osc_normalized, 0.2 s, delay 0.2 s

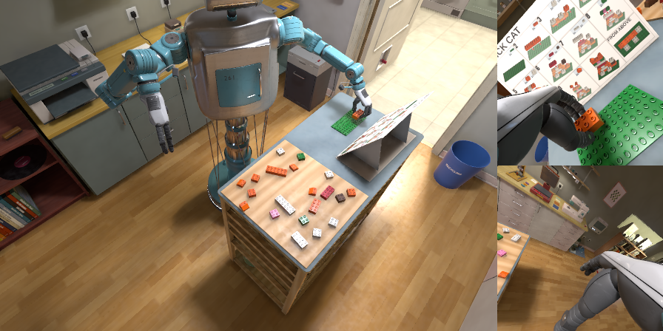R 476 -318 442, 0 0 -100, 100 0 0, 96, tips 15 -12 123, 21 106 124, 4 106 125. L 199 615 55, 0 0 -100, -89 -46 0, 27, tips 16 -24 124, 24 -66 125, 6 -66 125. Base. Camera 1140 -232 1099, -59 15 -80, 26 96 -1

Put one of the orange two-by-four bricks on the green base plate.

[0.000, 0.000, 0.000, 0.000, 0.000, 0.000, -1.00, 0.000, 0.000, 0.000, 0.000, 0.000, 0.000, 0.000, 0.000, 0.000, -0.001, 0.000, -0.031, 0.000, 0.000, 0.000, 0.74, -0.006, 0.005, 0.006, 0.000, 0.000, 0.000, 0.000, 0.000, 0.000, 0.000, 0.000, 0.000]
